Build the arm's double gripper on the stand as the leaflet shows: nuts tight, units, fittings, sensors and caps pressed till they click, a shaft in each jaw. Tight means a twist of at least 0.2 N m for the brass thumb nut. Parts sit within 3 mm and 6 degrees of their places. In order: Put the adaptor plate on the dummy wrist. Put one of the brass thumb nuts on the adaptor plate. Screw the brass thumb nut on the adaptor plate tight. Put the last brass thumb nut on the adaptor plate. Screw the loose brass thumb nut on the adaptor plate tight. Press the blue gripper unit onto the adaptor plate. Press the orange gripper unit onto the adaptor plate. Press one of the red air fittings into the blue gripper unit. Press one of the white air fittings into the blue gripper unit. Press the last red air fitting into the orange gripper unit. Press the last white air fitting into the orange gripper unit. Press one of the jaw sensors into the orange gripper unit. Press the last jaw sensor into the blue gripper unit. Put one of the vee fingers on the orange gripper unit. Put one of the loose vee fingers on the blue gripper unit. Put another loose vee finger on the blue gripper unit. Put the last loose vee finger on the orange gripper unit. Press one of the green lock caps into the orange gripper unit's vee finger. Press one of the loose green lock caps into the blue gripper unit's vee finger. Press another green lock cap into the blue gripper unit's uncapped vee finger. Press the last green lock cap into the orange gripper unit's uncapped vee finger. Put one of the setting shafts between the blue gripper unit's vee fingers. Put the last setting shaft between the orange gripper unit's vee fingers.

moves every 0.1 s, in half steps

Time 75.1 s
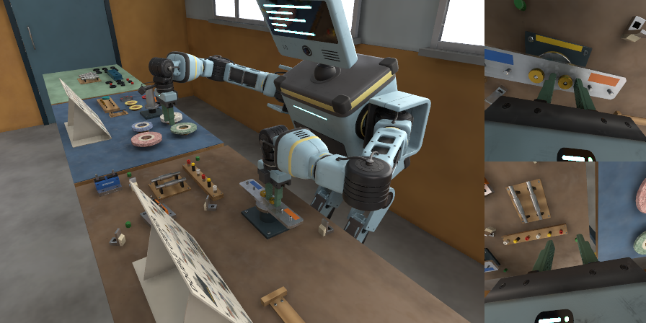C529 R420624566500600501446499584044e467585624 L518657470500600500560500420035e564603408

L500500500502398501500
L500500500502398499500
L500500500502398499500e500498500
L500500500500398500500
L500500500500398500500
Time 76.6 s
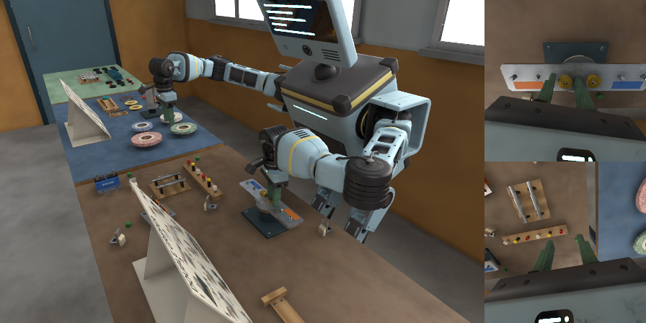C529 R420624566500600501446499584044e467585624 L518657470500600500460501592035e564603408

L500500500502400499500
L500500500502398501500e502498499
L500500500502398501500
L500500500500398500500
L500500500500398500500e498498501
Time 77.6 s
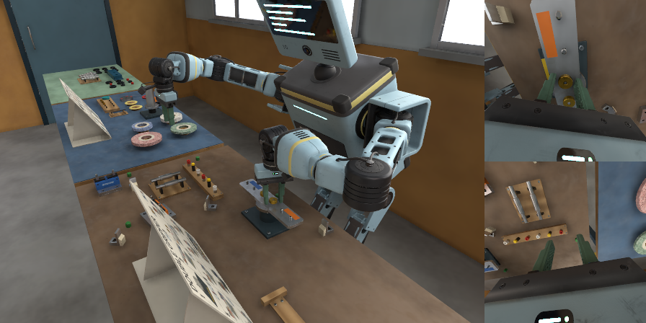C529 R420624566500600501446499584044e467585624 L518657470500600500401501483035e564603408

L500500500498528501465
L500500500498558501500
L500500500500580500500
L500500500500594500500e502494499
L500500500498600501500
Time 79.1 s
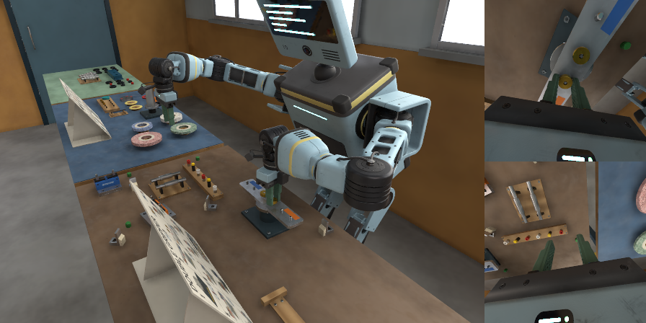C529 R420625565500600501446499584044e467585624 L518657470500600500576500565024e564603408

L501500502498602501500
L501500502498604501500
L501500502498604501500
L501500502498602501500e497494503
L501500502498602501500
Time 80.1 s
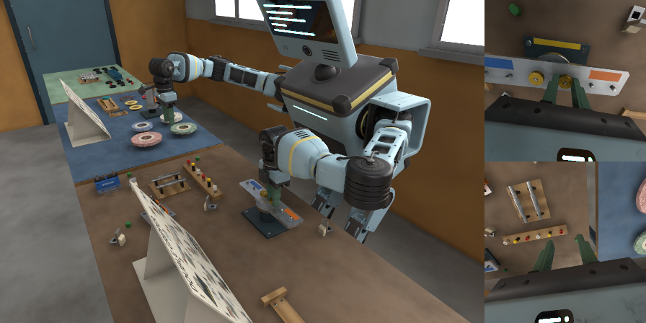C529 R420625565500600501446499584044e467585624 L518657470500600500534500406024e564602408

L502500501498602499500
L502500501498602501500
L502500501498602501500
L502500501498602499500e498496501
L502500501498596499500
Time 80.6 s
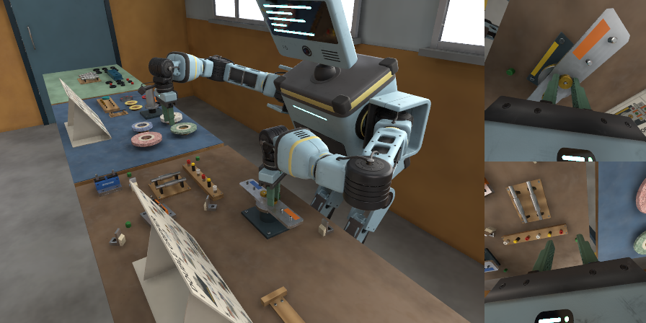C529 R420624565500600501446499584044e467585624 L518657470500600500442500418024e564602408

L500500500498560501500
L500500500500520500500
hold
hold
L502500499500472500515
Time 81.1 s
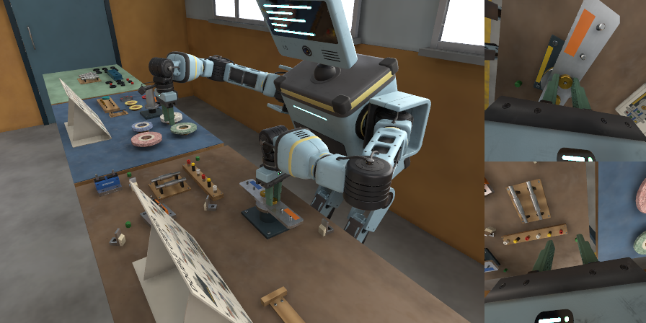C529 R420624566500600501446499584044e467585624 L518658470500600500431500428024e564602408

L502500499500442500511
L500500500500420500500e500496500
L500500500500406500500
L500500500502400499500
L500500500502398499500e500500500
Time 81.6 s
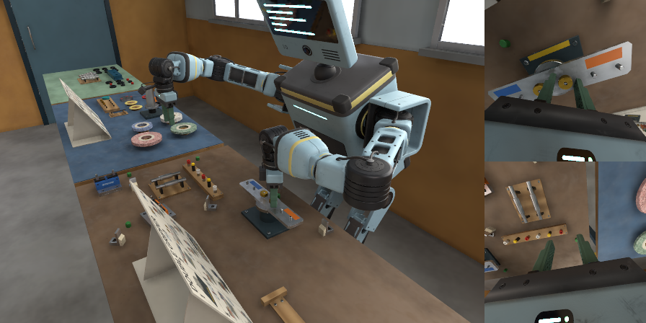C529 R420625566500600501446499584044e467585624 L518658470500600500506500400035e564603408

L500500500500398500500
L501500502501398502500
L501500502501398502500e500498500
L500500500502398499500
L500500500502398499500
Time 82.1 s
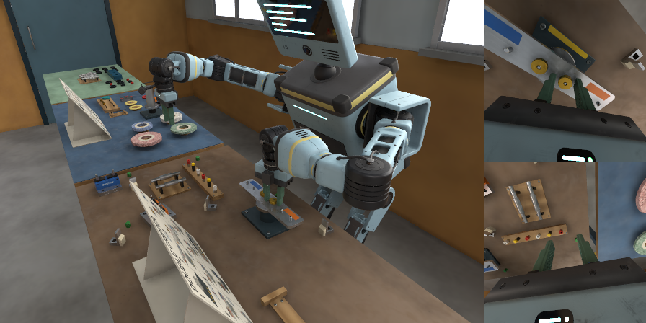C529 R420624566500600501446499584044e467585624 L518658470500600500586500449035e564602408

L500500500502398499500e500500500
L500498500500398500500
L499500498500398500500
L500502500502398499500e500500500
L500500500502398501500
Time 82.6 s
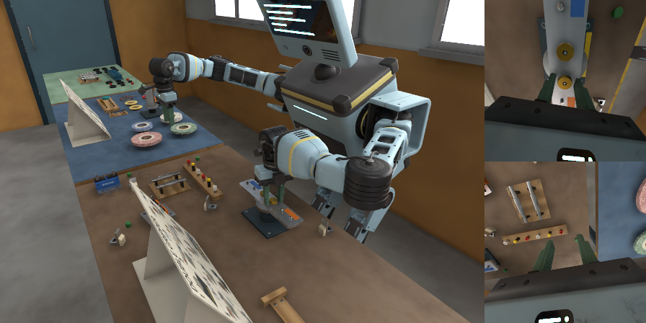C529 R420625566500600501446499584044e467585624 L518658470500600500591500542035e564603408

L500498500501398502500
L500500500502398499500e500500500
L500500500502398499500
L500500500502398499500
L500500500502398499500e500500500
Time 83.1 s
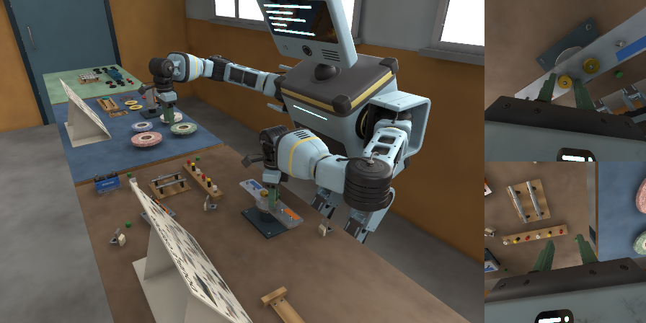C529 R420624566500600501446499584044e467585624 L518658470500600500517500599035e564603408

L500500500500398500500
L500500500500398500500
L500500500502398501500e502498499
L500500500502398501500
L500500500502398499500
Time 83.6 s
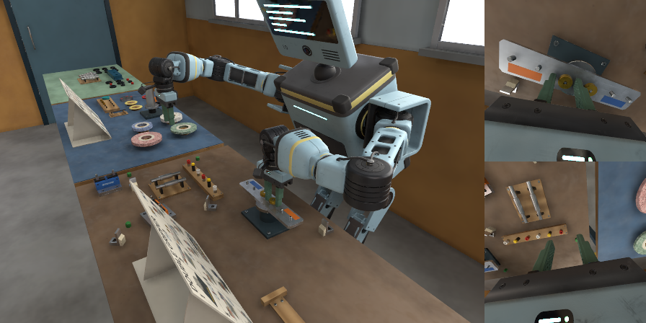C529 R420624566500600501446499584044e467585624 L518657470500600500428500570035e564603408

L500500500502398499500
L500500500500398500500e500496500
L500500500500398500500
L500500500502406501500
L500500500502440499500
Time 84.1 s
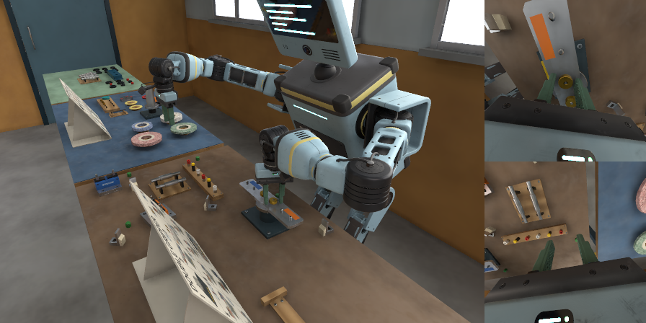C529 R420625566500600501446499584044e467585624 L518657470500600500401500487035e564604408

L500500500500478500500
hold
hold
L500500500500528500465
L500500500500558500500e500494500
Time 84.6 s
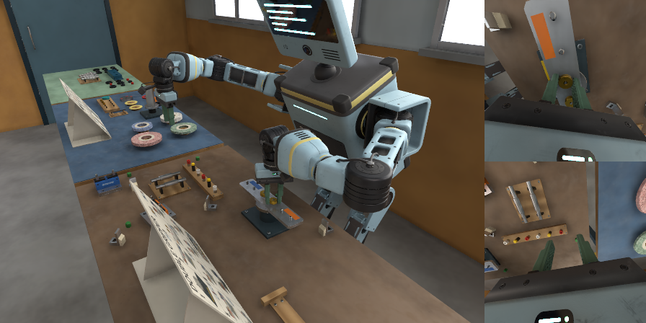C529 R420624566500600501446499584044e467585624 L518657470500600500400500497025e564604408

L500500500498582501500
L500500500498596501500
L500500500498600499500
L500500500498602499500
L500500500498602501500e500494500
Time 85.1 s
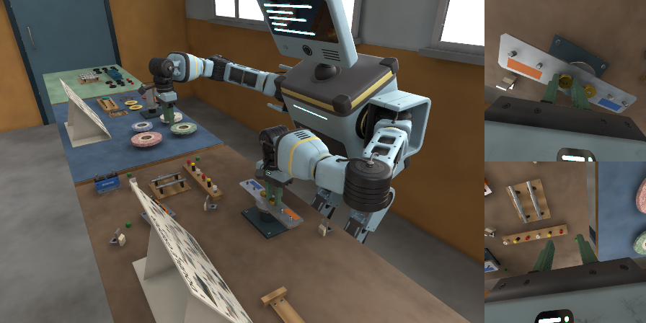C529 R420624566500600501446499584044e467585624 L518657470500600500437500577024e564604408

L500500500500602500500
L500500500498602499500
L500500500498602499500
L500500500498602501500
L500500500498602501500e500494500
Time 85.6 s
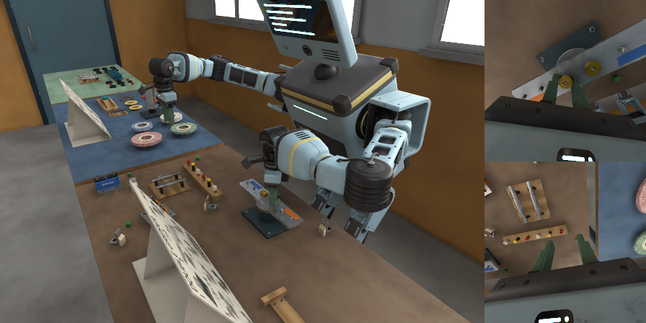C529 R420624566500600501446499584044e467585624 L518658470500600501527500596024e564604408

L501500502498602501500
L501500502498602501500
L501500502498602501500
L501500502496602501500
L501500502496602501500e496494501
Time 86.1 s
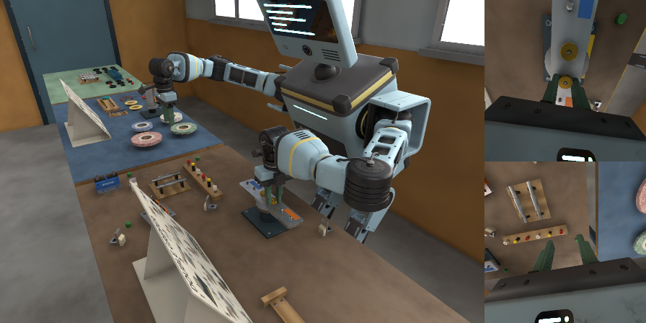C529 R420625566500600501446499584044e467585624 L518658470500600500595500532024e564603408

L501500502498604501500
L501500502498604501500
L501500502498602501500
L501500502498602501500e500494500
L501500502500602500500
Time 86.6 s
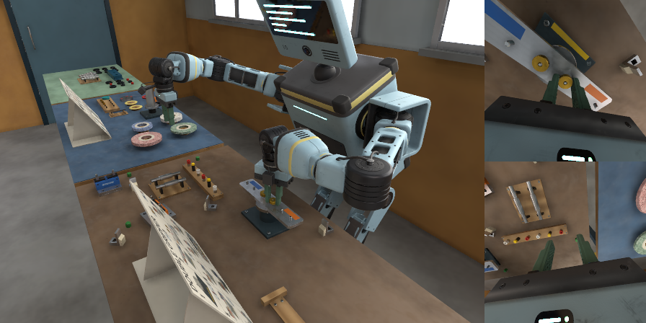C529 R420624565500600501446499584044e467585624 L518658470500600500580500440024e564603408

L501500502500602500500
L501500502498602501500
L501500502498604501500
L502500501498602499500e498494501
L502500501498602499500
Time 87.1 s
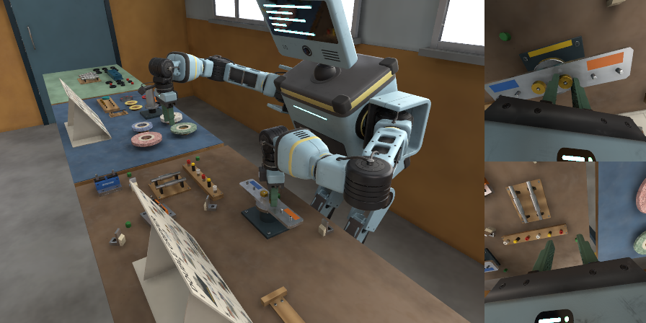C529 R420625566500600501446499584044e467585624 L518658470500600500496500400024e564602408

L502500501498602499500
L502500501498602501500
L502500501498596501500
L502500499498560501500
hold
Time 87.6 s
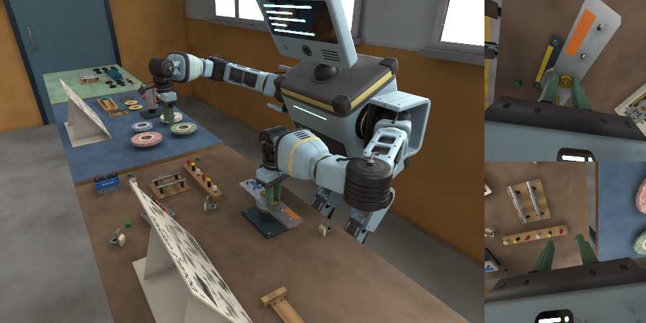C529 R420624566500600501446499584044e467585624 L518658470500600501429500430024e564603408

hold
L502500499498500501500
L502500499498496501514e497492503
L502500499500472500511e499492502
L500500500500444500500
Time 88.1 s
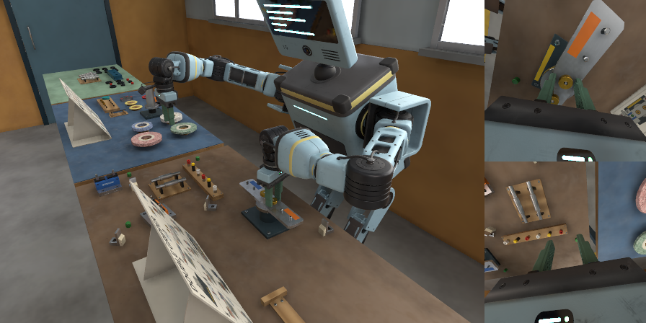C529 R420624566500600501446499584044e467585624 L518658470500600501440500420035e564602408

L500500500500420500500
L500500500500404500500
L500500500500398500500e498496501
L500500500502398499500
L500500500502398499500
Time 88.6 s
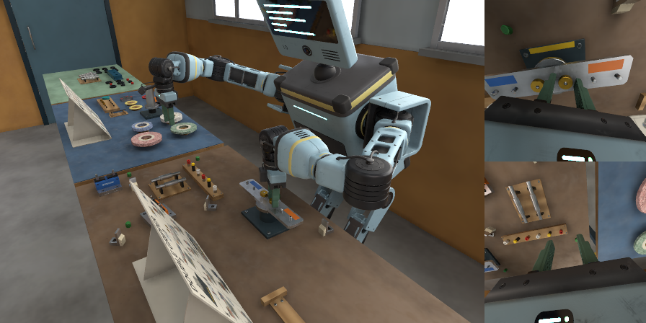C529 R420625566500600501446499584044e467585624 L518658470500600500526500403035e564602408

L500500500500398500500e501500498
L500500500500398500500
L500500500500398500500
L500500500502398499500e500498500
L498500501502398501500
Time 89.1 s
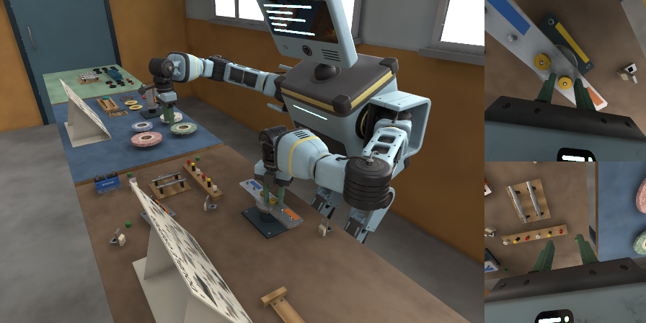C529 R420625566500600501446499584044e467585624 L518658470500600500594500467035e564603408

L500500500501398502500
L502500499500398500500e500500500
L500500500502398499500
L498500501502400499500
L500500500502398499500e500498500
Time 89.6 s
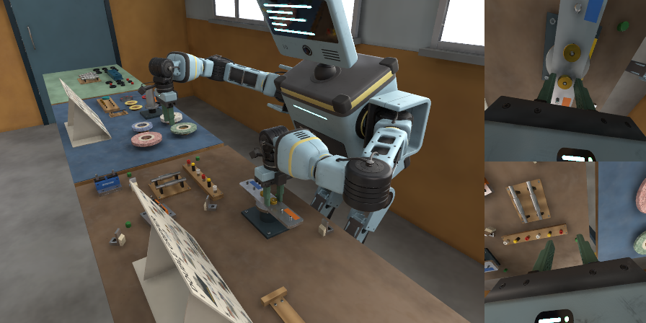C529 R420625566500600501446499584044e467585624 L518658470500600500581500558035e564603408

L500500500500398500500
L500500500500398500500
L500500500502398501500e502500499
L500500500502398501500
L500500500502398499500
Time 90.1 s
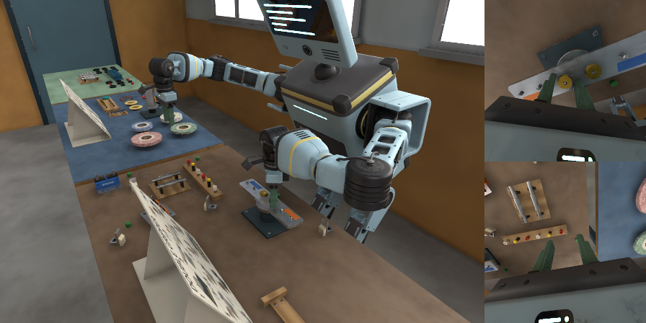C529 R420624566500600501446499584044e467585624 L518658470500600500498500600035e564603408

L500500500502398499500e500500500
L500500500500398500500
L500500500500398500500
L500500500502398501500e499500502
L500500500502398501500
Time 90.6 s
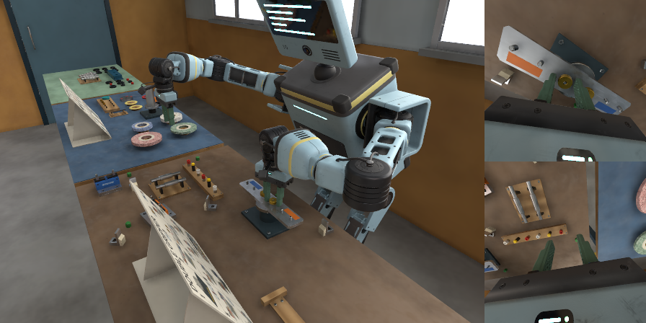C529 R420625566500600501446499584044e467585624 L518658470500600500416500555035e564603408

L500500500502398499500
L500500500502398499500e500498500
L500500500500406500500
L500500500500442500500
L500500500500480500500
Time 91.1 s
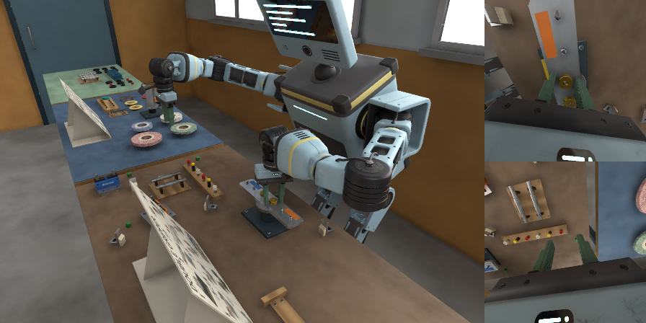C529 R420624566500600501446499584044e467585624 L518658470500600500401500484035e564604408

L500500500500496500500
hold
hold
L500500500500528500465
L500500500500560500500
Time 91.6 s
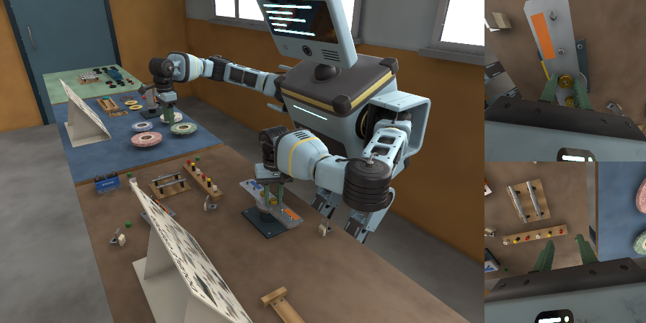C529 R420624566500600501446499584044e467585624 L518658470500600500400500498025e564604408

L500500500500584500500
L500500500498598501500e500494500
L500500500498604501500
L500500500498606501500
L500500500498608501500
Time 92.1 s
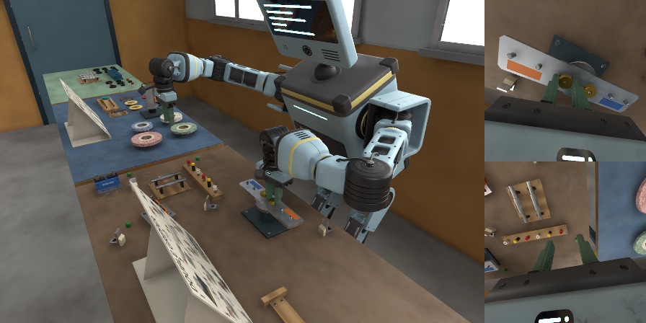C529 R420624566500600501446499584044e467585624 L518658470500600500439500579024e564604408

L500500500498608499500
L500500500498608499500e498494501
L500500500498608499500
L500500500498608501500
L498500501498606501500
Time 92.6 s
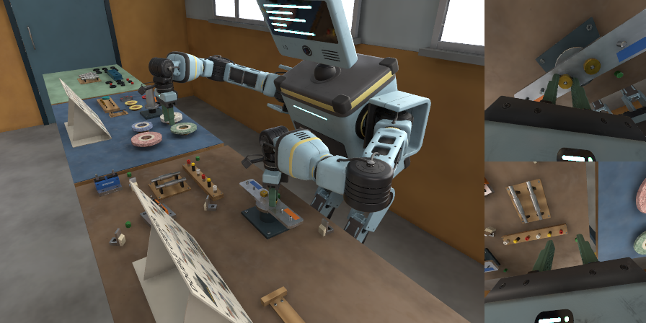C529 R420624566500600501446499584044e467585624 L518658470500600501536499593024e564604408

L499500502498606501500e497494503
L499500502498608501500
L501500502498608501500
L501500502498606501500
L501500502498608501500
